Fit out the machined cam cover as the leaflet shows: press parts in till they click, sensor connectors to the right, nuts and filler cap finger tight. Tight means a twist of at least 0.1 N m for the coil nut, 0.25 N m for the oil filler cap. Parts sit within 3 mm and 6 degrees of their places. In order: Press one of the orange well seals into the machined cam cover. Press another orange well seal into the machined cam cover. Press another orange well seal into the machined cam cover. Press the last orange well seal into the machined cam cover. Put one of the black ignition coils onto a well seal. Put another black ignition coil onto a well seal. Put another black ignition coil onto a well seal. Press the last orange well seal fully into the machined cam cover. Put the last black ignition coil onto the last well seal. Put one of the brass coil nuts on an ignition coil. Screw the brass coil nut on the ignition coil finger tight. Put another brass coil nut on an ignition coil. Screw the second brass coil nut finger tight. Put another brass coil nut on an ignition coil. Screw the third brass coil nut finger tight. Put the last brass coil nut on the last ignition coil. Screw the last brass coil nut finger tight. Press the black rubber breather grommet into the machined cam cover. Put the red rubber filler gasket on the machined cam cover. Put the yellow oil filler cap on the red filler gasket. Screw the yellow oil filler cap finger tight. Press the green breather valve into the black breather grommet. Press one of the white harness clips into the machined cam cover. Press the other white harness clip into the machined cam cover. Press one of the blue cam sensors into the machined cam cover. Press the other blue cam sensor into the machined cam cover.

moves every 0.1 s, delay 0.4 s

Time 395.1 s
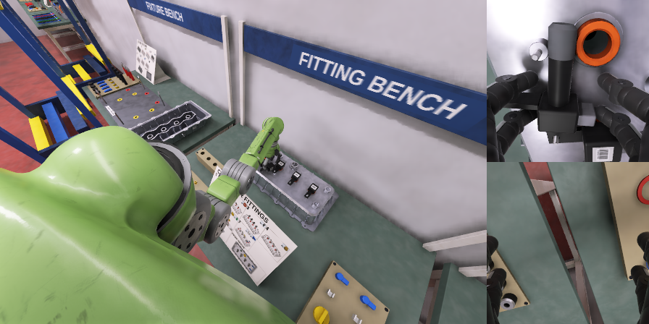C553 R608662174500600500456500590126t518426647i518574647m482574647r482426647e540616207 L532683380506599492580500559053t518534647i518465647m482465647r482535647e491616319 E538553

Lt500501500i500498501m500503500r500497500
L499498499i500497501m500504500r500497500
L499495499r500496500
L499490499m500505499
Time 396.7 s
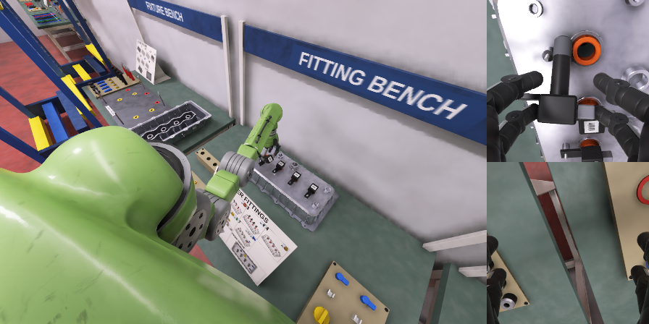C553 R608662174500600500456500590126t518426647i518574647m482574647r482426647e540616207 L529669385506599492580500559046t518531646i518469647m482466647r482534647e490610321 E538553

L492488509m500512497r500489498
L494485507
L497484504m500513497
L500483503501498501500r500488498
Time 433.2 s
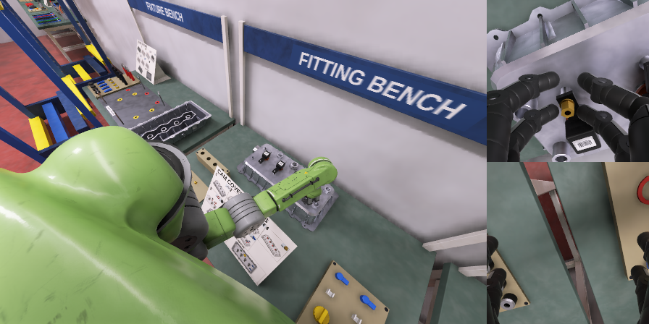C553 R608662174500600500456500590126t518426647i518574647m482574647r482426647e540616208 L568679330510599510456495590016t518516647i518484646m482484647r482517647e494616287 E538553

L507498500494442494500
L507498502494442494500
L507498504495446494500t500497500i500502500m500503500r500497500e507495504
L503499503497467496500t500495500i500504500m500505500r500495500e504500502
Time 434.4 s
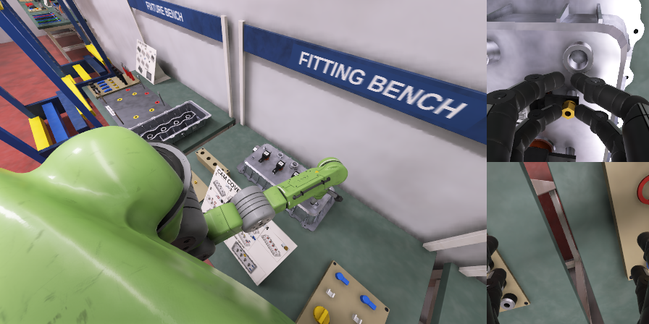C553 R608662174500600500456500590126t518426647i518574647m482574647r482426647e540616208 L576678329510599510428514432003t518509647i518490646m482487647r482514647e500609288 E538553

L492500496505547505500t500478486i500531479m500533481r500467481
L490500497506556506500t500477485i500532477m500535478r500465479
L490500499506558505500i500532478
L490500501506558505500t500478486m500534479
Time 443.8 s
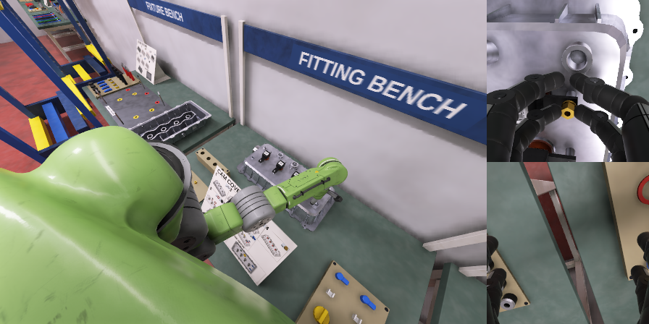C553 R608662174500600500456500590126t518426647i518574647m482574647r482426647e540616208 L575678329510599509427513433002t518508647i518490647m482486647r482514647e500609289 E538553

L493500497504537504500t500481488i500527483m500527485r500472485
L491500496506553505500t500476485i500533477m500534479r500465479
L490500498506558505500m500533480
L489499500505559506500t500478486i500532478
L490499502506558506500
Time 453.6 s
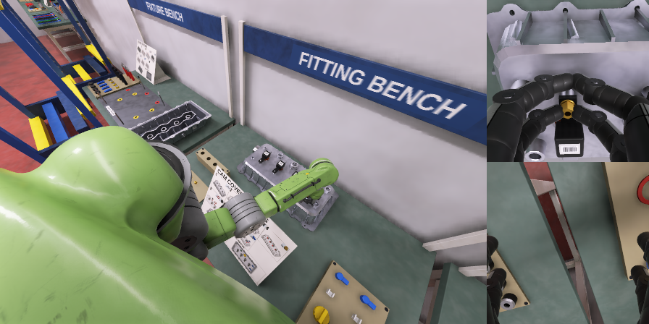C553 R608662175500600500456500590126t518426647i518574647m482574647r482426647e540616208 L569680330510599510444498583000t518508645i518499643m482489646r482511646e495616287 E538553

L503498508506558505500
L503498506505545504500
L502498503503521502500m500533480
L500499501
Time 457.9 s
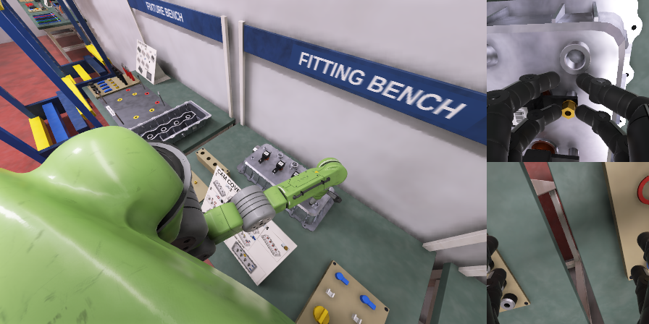C553 R608662175500600500456500590126t518426647i518574647m482574647r482426647e540616208 L575679329510599510426514434012t518514647i518486646m482487647r482515647e500609289 E538553

Li500506499
Lt500491497i500509496m500510496r500490497
Lt500482492i500520488m500522489r500478489
Lt500474487i500528481m500533481r500467481
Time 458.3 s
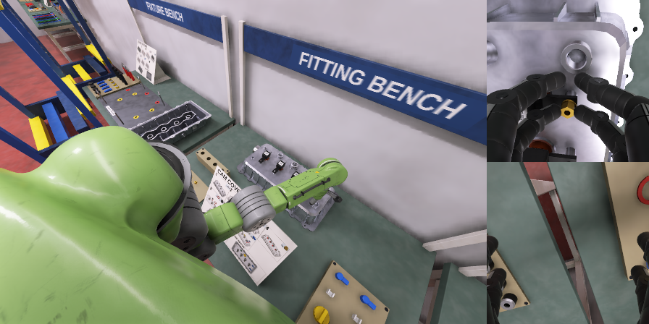C553 R608662174500600500456500590126t518426647i518574647m482574647r482426647e540616208 L575679329509599510427514434007t518513647i518491647m482486647r482514646e501609289 E538553

Lt500475486i500526481m500535478r500467479
Lt500477487i500525482m500534479r500467480
hold
hold
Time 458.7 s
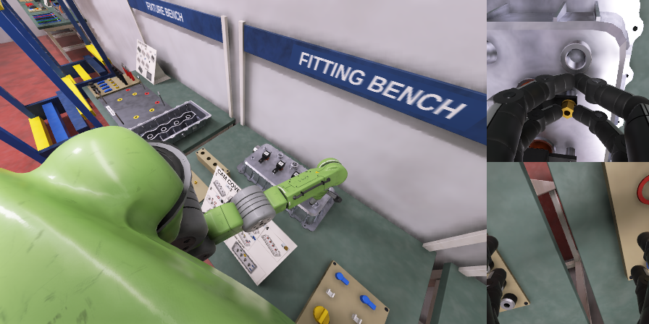C553 R608662175500600500456500590126t518426647i518574647m482574647r482426647e540616208 L575679329509599510426514434000t518510646i518499643m482488646r482512646e501609289 E538553

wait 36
Re500499500 L497499498501515501500e498506499
L494500496503539504500
L491500496505554505500
L490500498506558506500
L490500500506558506500
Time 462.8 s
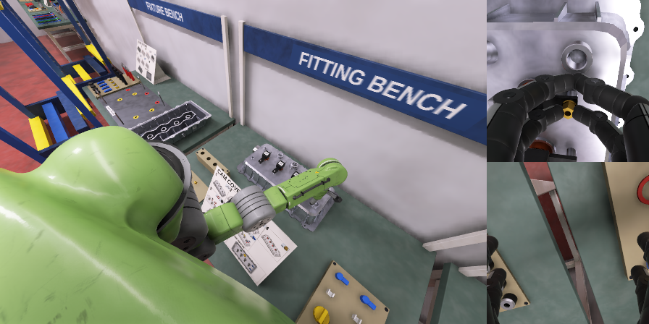C553 R608662174500600500456500590126t518426647i518574647m482574647r482426647e540616208 L575679329510599510424514436000t518509645i518500643m482489646r482512646e501609288 E538553

L490499502506558506500
L491499504506558506500
L491499506506558506500
L493498507506558505500
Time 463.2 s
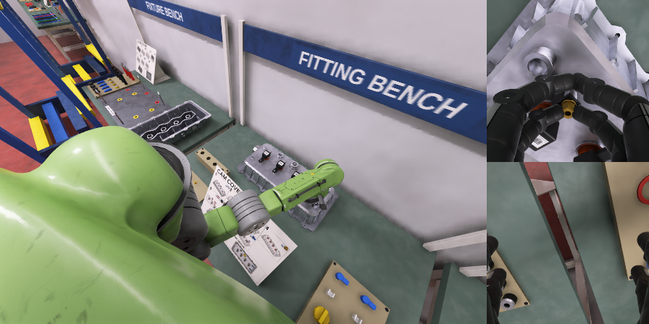C553 R608661174500600500456500590126t518426647i518574647m482574647r482426647e540615208 L572679328510599510401508511000t518509645i518500643m482489646r482512646e497612287 E538553

L495498508506558505500
L497498509506558506500
L499498510507559506500
L501498509507558505500
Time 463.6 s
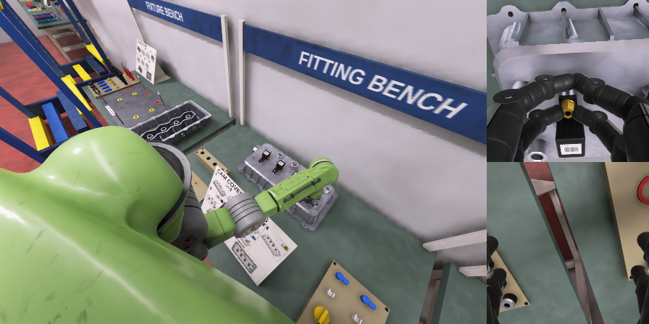C553 R608661174500600500456500590126t518426647i518574647m482574647r482426647e540615208 L569679330510599510446497584000t518509645i518500643m482489646r482512646e495616287 E538553

L503498508506557505500m500533480
L503498506505543504500t500481489i500521486m500529483r500470483
L501498503503519502500t500492495i500506496m500515493r500484492
L500499501501504500500t500504500i500490503m500499500r500499499
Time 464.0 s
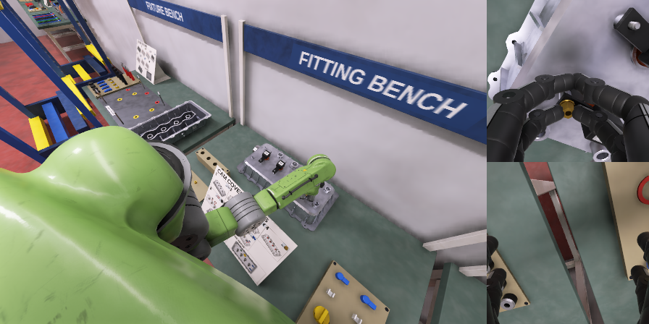C553 R608661175500600500456500590126t518426647i518574647m482574647r482426647e540615208 L568679333510599509532488594000t518509645i518500643m482490645r482512646e495618289 E538553

Lt500507501i500485503m500494501r500504500
Li500487503m500495501
Li500491502m500496501r500504501
L497500498499484498500r500504501
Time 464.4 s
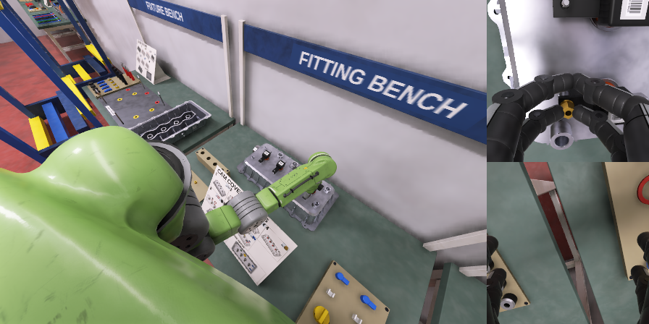C553 R608661175500600500456500590126t518426647i518574647m482574647r482426647e540615208 L569678335510599510574486566000t518509645i518498643m482489645r482513646e497620290 E538553

L495501495496460496500m500500501r500505502
L495502492494446495500m500501500
L496501491494442495500
L498501491494442494500r500504501
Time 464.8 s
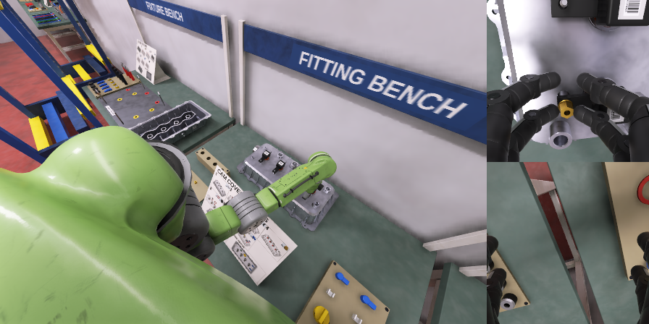C553 R608661175500600500456500590126t518426647i518574647m482574647r482426647e540615208 L569678335510599510571486568015t518516646i518485646m482483647r482514646e497620290 E538553

L501500491494442494500r500500499
L502500491494442494500r500498499
L504499492494442494500
L505499493494442495500
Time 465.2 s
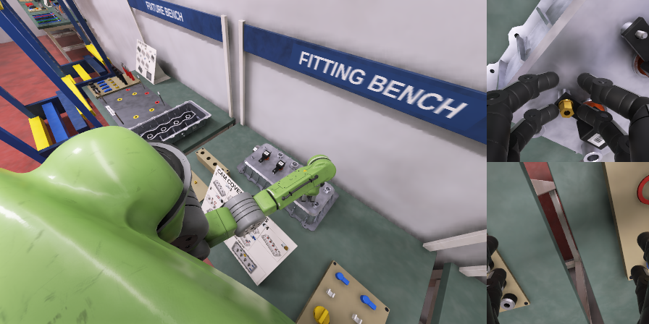C553 R608661175500600500456500590126t518426647i518574647m482574647r482426647e540615208 L568679332510599510499490599016t518516646i518484646m482484647r482518647e495618288 E538553

L507499495494442494500
L508499498494442494500
L508498500494442494500
L507497501494442494500
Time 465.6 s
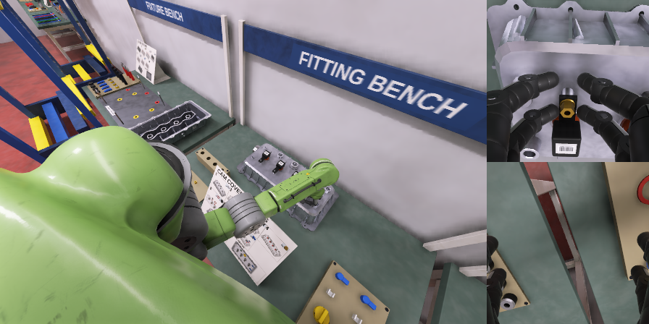C553 R608661174500600500456500590126t518426647i518574647m482574647r482426647e540615208 L570679329510599510422501562016t518516646i518484646m482484647r482517647e495615287 E538553

L506499502494442494500i500499501m500501500
L504499503496457495500t500496500i500504500m500505500r500495500
L501499502498481498500
Lt500496500i500505500m500499500r500495500
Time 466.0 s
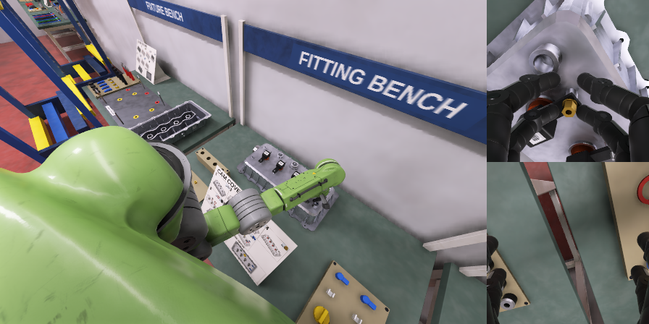C553 R608661175500600500456500590126t518426647i518574647m482574647r482426647e540615208 L574679328509599510403511478015t518516646i518484646m482484647r482517646e498611288 E538553

Lt500495500i500505500r500500499
Li500505500r500501500
Lt500494500i500505500r500501500
Lt500496499i500505500
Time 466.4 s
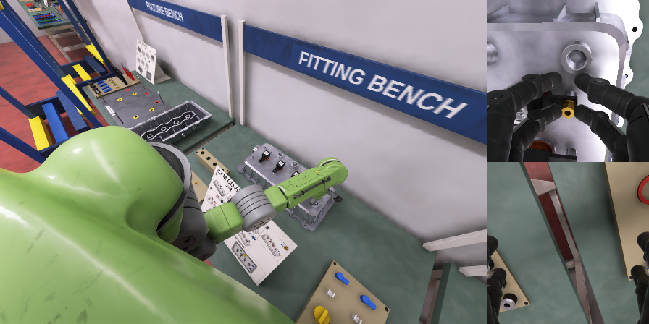C553 R608661175500600500456500590126t518426647i518574647m482574647r482426647e540615208 L575678329509599509426513434010t518513647i518487646m482487647r482514647e501608289 E538553

Lt500495498i500504498m500505498r500495498
Lt500493496i500507496m500509496r500491496
Lt500493497i500507496m500511497r500490497
Lt500493498i500508497m500510497r500490497
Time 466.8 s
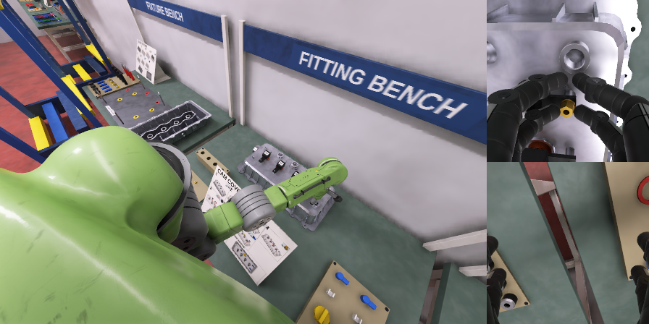C553 R608661175500600500456500590126t518426647i518574647m482574647r482426647e541615208 L575678329509599509426513434002t518511648i518493647m482485647r482514647e501608289 E538553

Lt500493497i500509496m500511496r500488496
Lt500492496i500510495m500512495r500487494
Li500512494m500513494r500486494
L497500499502514501500t500491496i500513494m500515494r500485494
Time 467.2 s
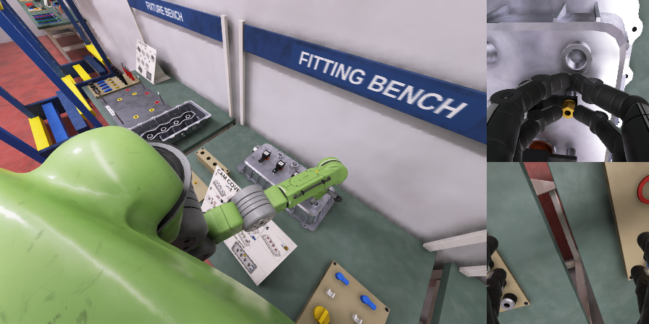C553 R608661175500600500456500590126t518426647i518574647m482574647r482426647e540615208 L575678329509599509426513434000t518507646i518495645m482488646r482513646e501608289 E538553

L495500497504535503500t500490495i500514493m500516493r500484493
L492500497505549504500i500515492m500517492r500482492
L491501498505553505500t500489494i500516491m500518491r500481491
L491501500505553506500t500488494i500517491m500519491r500480491
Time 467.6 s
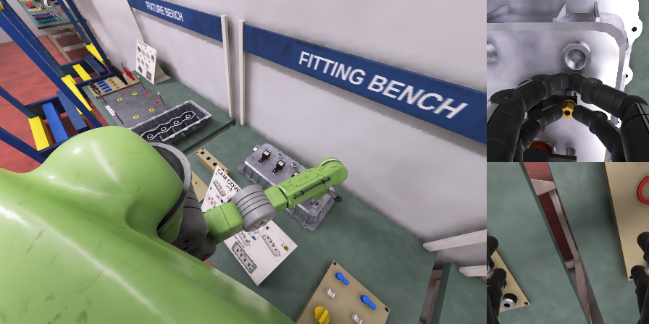C553 R608661174500600500456500590126t518426647i518574647m482574647r482426647e540615208 L575678329509599509424513436000t518507646i518495645m482488646r482512646e501608289 E538553

Re500499500 L491500501505553505500t500487493i500518490m500520490r500479490e494511498
L491500503505553505500t500486493i500519489m500521490r500477489
L492500504506553505500t500485492i500521488m500522489r500476488
L493499506506553505500i500522487m500523488r500475487
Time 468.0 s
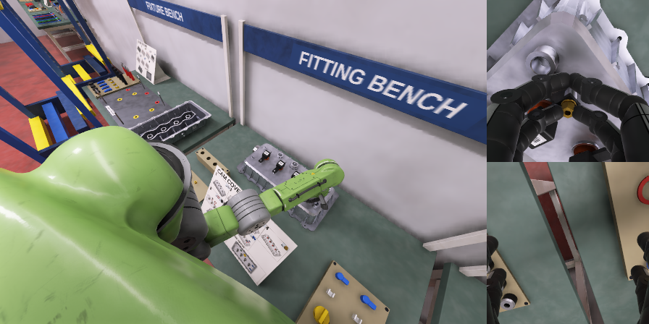C553 R608661175500600500456500590126t518426647i518574647m482574647r482426647e540615208 L572679328510599510401509504000t518506645i518496645m482489646r482512646e498611287 E538553

L494499507506553505500t500484491i500523486m500525487r500474486
L496499508506552506500t500483491i500524486m500526487r500473486
L498498508506552506500t500482490i500525485m500527486r500472485
L499498507504544504500i500526484m500528485r500471484
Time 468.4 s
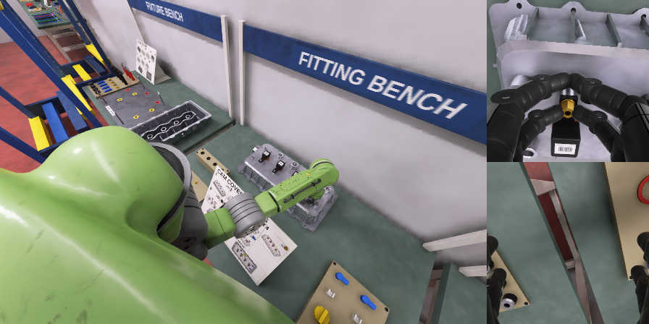C553 R608662175500600500456500590126t518426647i518574647m482574647r482426647e540615208 L569679329510599510434499575000t518506645i518496645m482489645r482512646e495616287 E538553

L499499505503531503500t500481489i500527483m500529484r500470482
L500499503503520502500t501480488i500528482m500530483r500469481
L500499502502513501500t501479488i500529481m500531482r500468481
L499499502501508500500t500479487i500530480m500532481r500467479
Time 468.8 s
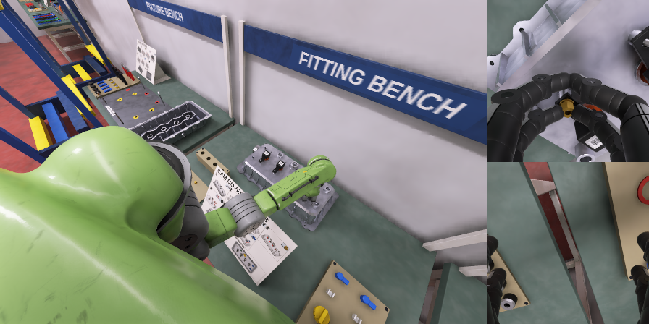C553 R608662175500600500456500590126t518426647i518574647m482574647r482426647e540615208 L568679332510599510507489599000t518506645i518496645m482489645r482512646e495618288 E538553

L499499501501505500500t500478486i500531479r500466478
L499499501501503500500
Lt500478487m500532481r500466479
hold
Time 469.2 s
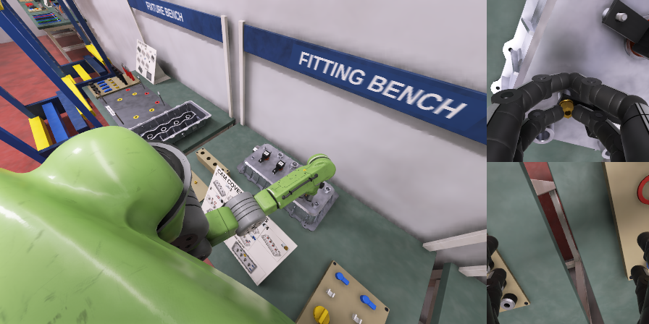C553 R608662175500600500456500590126t518426647i518574647m482574647r482426647e540615208 L568679334510599509536488593000t519506645i518496645m482489645r482512646e495619289 E538553

hold
Lt500479487i500530480
Lt500487493i500520488m500523489r500475487
Lt500501499i500501498m500507498r500492497
Lt500510501i500489501m500496501r500503500
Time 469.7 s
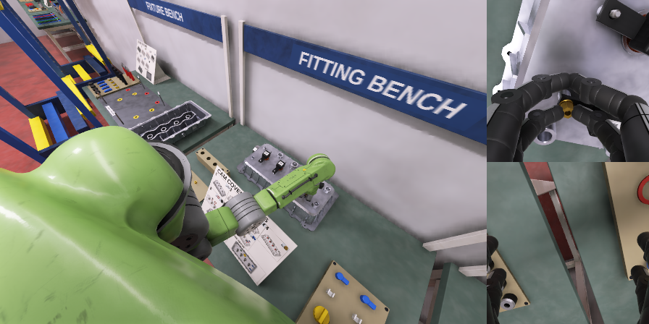C553 R608662175500600500456500590126t518426647i518574647m482574647r482426647e540615208 L568679334510599510540487591000t518506645i518496645m482489645r482512646e495619289 E538553

Li500488502m500495501r500505500
L499500500m500495501
Lt500503501
Lm500499501
L499500498499495500500
L498500496497475498500m500501500
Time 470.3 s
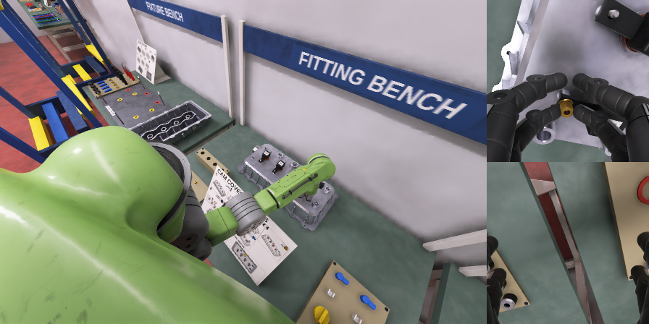C553 R608662175500600500456500590126t518426647i518574647m482574647r482426647e540615208 L568679334510599510540487591008t518514646i518489645m482485646r482514646e495619289 E538553

L498500493496455495500r500502501
L499500491495447494500
L500500491494446495500r500500501
L502500492494445495500r500499500
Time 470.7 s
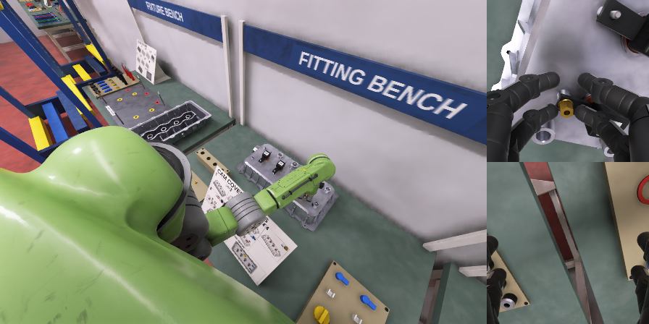C553 R608662175500600500456500590126t518426647i518574647m482574647r482426647e540615208 L568679334510599510537487592016t518516647i518484647m482483647r482515646e495619289 E538553

L504499493495445494500
L506499495495446494500
L506499496494446495500
L506499497494446495500
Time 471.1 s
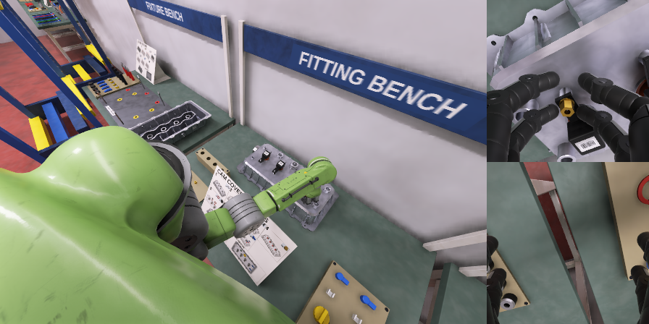C553 R608662174500600500456500590126t518426647i518574647m482574647r482426647e540615208 L568679330510599510463494593016t518517647i518484647m482483647r482517647e494617287 E538553

L506499498495451495500t500496500i500503500m500504500r500496500
L504498499497471496500t500494500i500505500m500506500r500494500
Lr500499500
L498500500500499500500t500494500i500504501m500506500
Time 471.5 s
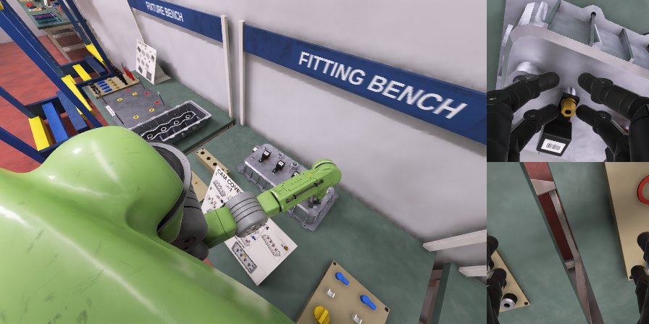C553 R608662175500600500456500590126t518426647i518574647m482574647r482426647e540615208 L571679328509599510407505535016t518517647i518484647m482483647r482517647e496614287 E538553

Lt500495500i500505500m500501499
Lt500495500i500505500m500501499
L498499500501505500500t500499499i500502499m500504498r500497499
L495499500502524502500t500493496i500510495m500514495r500488495
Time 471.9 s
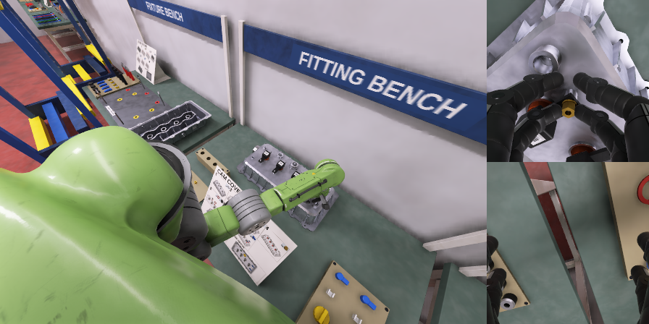C553 R608662174500600500456500590126t518426647i518574647m482574647r482426647e540615208 L573679328510599509401511489007t518511647i518488646m482487647r482514647e498612287 E538553

L492500500504540504500t500485491i500522487m500526487r500475488
L493500501504536503500t500478486i500532479m500536478r500465479
L495499501502525502500t500478486i500532478m500537476r500465478
L496499501501516502500i500531479m500536477r500465479
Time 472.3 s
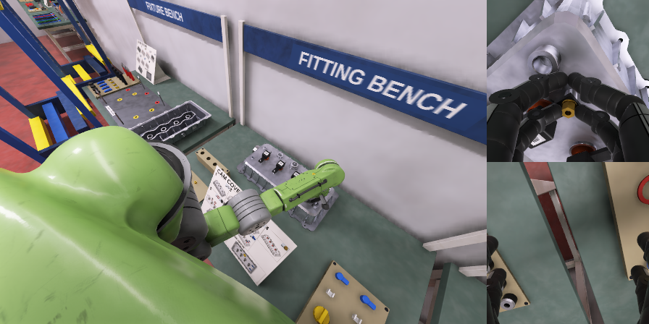C553 R608662174500600500456500590126t518426647i518574647m482574647r482426647e540615208 L573679328509599510401510492000t518507647i518492647m482488647r482515647e498612287 E538553

L497499501501510501500
L497499500501507500500
L497499500501505500500
hold
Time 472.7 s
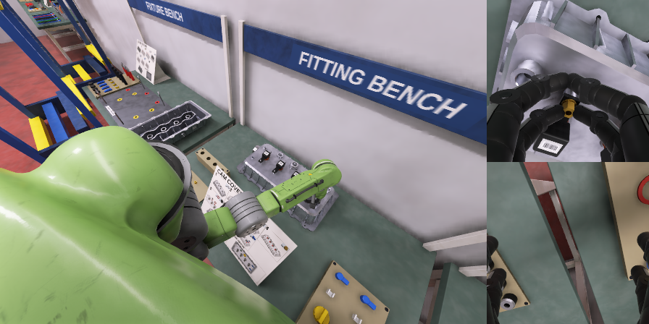C553 R608662174500600500456500590126t518426647i518574647m482574647r482426647e540615208 L571679328510599510409505541000t518504645i518495645m482490646r482513646e496614287 E538553

hold
hold
L498499500501504501500
L497499501501508501500
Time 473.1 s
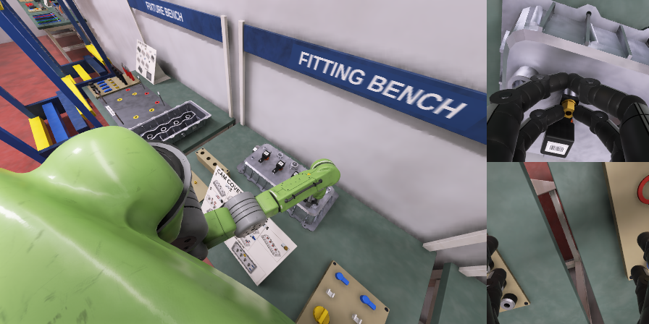C553 R608662174500600500456500590126t518426647i518574647m482574647r482426647e540615208 L570679328510599510415504552000t518504645i518495645m482490646r482513646e495614287 E538553

L497499501501509501500
L497499501501508501500
L497499501501507500500
L497499501501505500500
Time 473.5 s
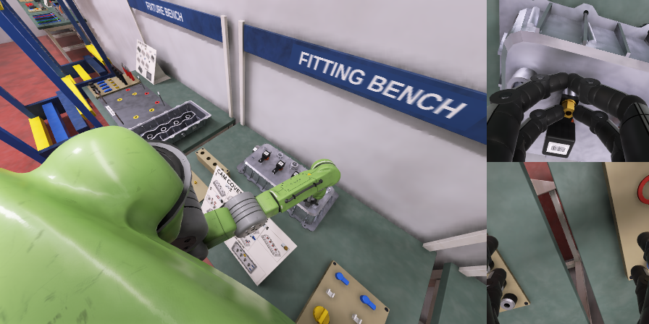C553 R608662174500600500456500590126t518426647i518574647m482574647r482426647e540615208 L570679328509599510417502556000t518504645i518495645m482490646r482513646e495614287 E538553

L498499500500503500500
hold
hold
L498499501501505501500
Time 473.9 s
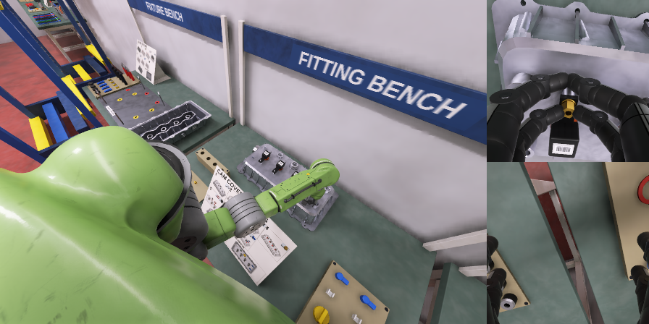C553 R608662174500600500456500590126t518426647i518574647m482574647r482426647e540615208 L569679329510599510424501565000t518504645i518495645m482490646r482513646e495615287 E538553

L497499501502509501500
L497499501501508501500
L498499501501506500500
hold
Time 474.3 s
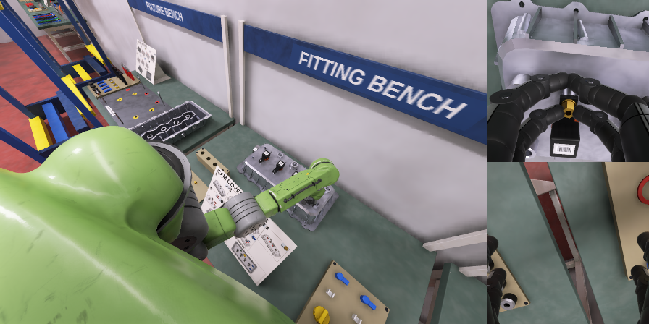C553 R608662174500600500456500590126t518426647i518574647m482574647r482426647e540615208 L569679329510599509426501567000t518504645i518495645m482490646r482513646e495615287 E538553

L498499500500501500500
hold
hold
L498499501501502500500
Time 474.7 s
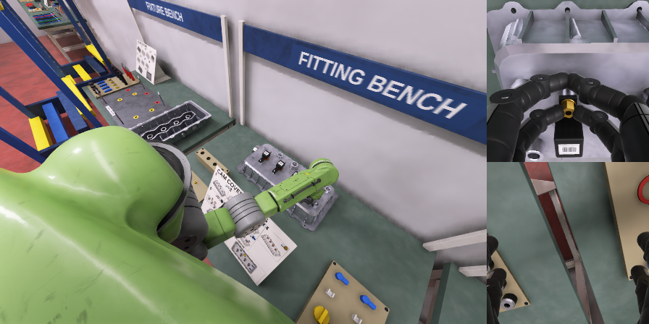C553 R608662175500600500456500590126t518426647i518574647m482574647r482426647e540615208 L569679329510599510433499575000t518504645i518495645m482490646r482513646e494615287 E538553

L498499501501504500500
L498499501500504500500
L498499501500504501500
hold
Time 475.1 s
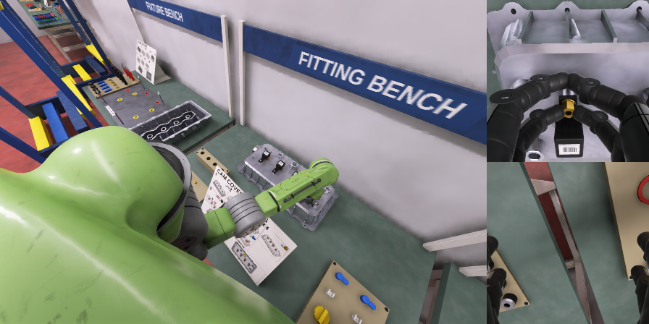C553 R608662174500600500456500590126t518426647i518574647m482574647r482426647e540615208 L569679329510599510434499575000t518504645i518495645m482490646r482513646e494615287 E538553

L498499500t500479487
Lt500486492i500522487m500527485r500473486
Lt500500499i500504497m500509496r500490496
Lt500510502i500491501m500496500r500502500
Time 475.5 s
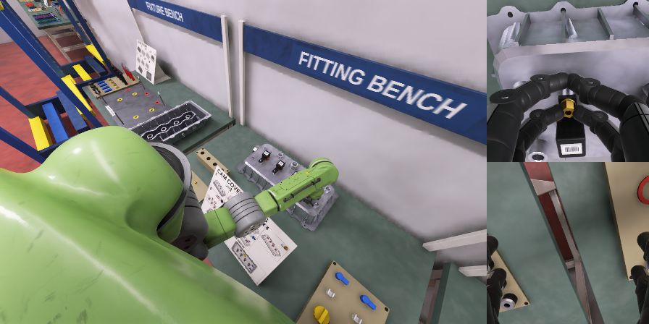C553 R608662175500600500456500590126t518426647i518574647m482574647r482426647e540615208 L569679329510599509438499578000t518504645i518495645m482490646r482513646e495616287 E538553

Lt500511501i500489501m500494500r500503500
Li500490502m500495500r500503500
Lm500496500
Lm500499500
hold
